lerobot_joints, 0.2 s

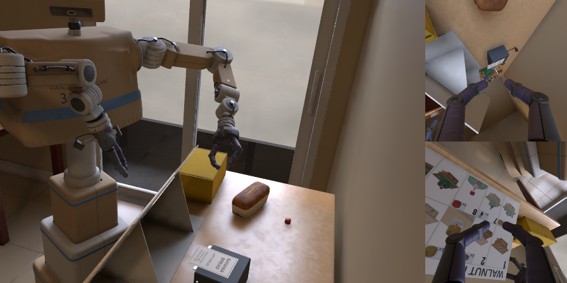R joints 105 13 -97 128 -66 -12 58, 307 -25 1072, 22 34 -91, -84 54 0, 22, tips 0 -19 146, 0 19 147. L joints 65 77 -95 116 -4 2 -49, 443 258 1055, 61 -66 -45, 79 44 43, 30, tips 0 24 146, 0 -23 147. Torso joints 608. Base. Camera 1118 -568 1628, -60 68 -42, 72 69 8
{"right_j1.pos": 104.7, "right_j2.pos": 12.5, "right_j3.pos": -96.6, "right_j4.pos": 128.5, "right_j5.pos": -66.1, "right_j6.pos": -11.8, "right_j7.pos": 58.5, "right_grip.pos": 17, "right_thumb_x.pos": 0.0, "right_thumb_y.pos": -19.5, "right_thumb_z.pos": 146.0, "right_index_x.pos": 0.0, "right_index_y.pos": 19.1, "right_index_z.pos": 146.7, "left_j1.pos": 65.5, "left_j2.pos": 77.1, "left_j3.pos": -94.7, "left_j4.pos": 116.4, "left_j5.pos": -4.5, "left_j6.pos": 1.9, "left_j7.pos": -49.3, "left_grip.pos": 24, "left_thumb_x.pos": 0.0, "left_thumb_y.pos": 23.5, "left_thumb_z.pos": 146.2, "left_index_x.pos": 0.0, "left_index_y.pos": -22.8, "left_index_z.pos": 146.7, "t1.pos": 607.5, "forward.pos": 0.0, "left.pos": 0.0, "turn_left.pos": 0.0}

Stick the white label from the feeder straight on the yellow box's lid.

{"right_j1.pos": 104.7, "right_j2.pos": 12.6, "right_j3.pos": -96.5, "right_j4.pos": 128.6, "right_j5.pos": -66.2, "right_j6.pos": -11.8, "right_j7.pos": 58.6, "right_grip.pos": 18, "right_thumb_x.pos": 0.0, "right_thumb_y.pos": -19.9, "right_thumb_z.pos": 145.7, "right_index_x.pos": 0.0, "right_index_y.pos": 19.4, "right_index_z.pos": 146.8, "left_j1.pos": 65.4, "left_j2.pos": 77.2, "left_j3.pos": -94.7, "left_j4.pos": 116.6, "left_j5.pos": -4.5, "left_j6.pos": 1.7, "left_j7.pos": -49.4, "left_grip.pos": 24, "left_thumb_x.pos": 0.0, "left_thumb_y.pos": 23.7, "left_thumb_z.pos": 146.5, "left_index_x.pos": 0.0, "left_index_y.pos": -23.4, "left_index_z.pos": 146.6, "t1.pos": 607.5, "forward.pos": 35.4, "left.pos": -9.6, "turn_left.pos": -3.3}
